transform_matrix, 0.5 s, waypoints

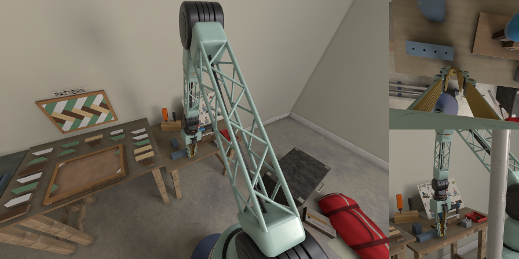R 689 8 45, 0 0 -100, 15 -99 0, 23. Base. Head -18 41. Camera 60 184 867, 72 -23 -66, -30 -95 0
matrix: 0.989 0.149 0.001 0.689 0.149 -0.989 0.000 0.008 0.001 0.001 -1.000 0.045; gripper: 0.023
base: 0.000 0.000 0.000
head: -0.310 0.719

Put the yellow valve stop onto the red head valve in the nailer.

matrix: 0.989 0.149 0.000 0.717 0.149 -0.989 0.000 -0.024 0.000 0.000 -1.000 0.242; gripper: 0.014
head: -0.311 0.719
